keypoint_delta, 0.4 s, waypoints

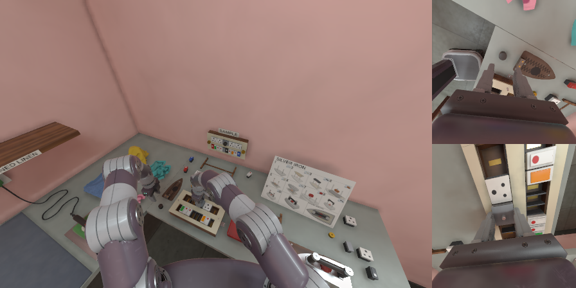R -95 837 458, -1 100 0, -41 0 -91, 42. L -357 779 462, 0 100 2, 16 -1 99, 42. Base. Camera 910, 0 64 77, 100 0 0

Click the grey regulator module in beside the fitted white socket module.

R500512499496500491504500509 B500500500
